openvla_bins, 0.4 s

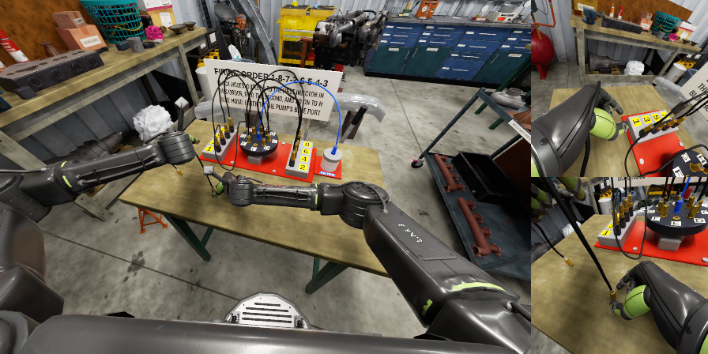R -184 49 663, -66 44 61, 19 -68 70, 13, tips 15 27 124, 15 67 125, 7 43 74, -10 40 66, -21 39 59. L -253 -126 611, 23 -14 96, 96 19 -21, 7, tips 15 -31 124, 15 -62 125, 7 -44 74, -10 -40 66, -21 -40 59. Base. Head 3 49. Camera 570, 0 -65 -76

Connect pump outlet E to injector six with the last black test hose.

121 129 135 132 125 131 16 129 135 127 129 121 127 128 128 126 128 128 126 128 128 126 128 128 128 128 128 128 19 129 128 127 128 128 128 128 128 128 128 128 128 128 128 128 128 128 128 128 128
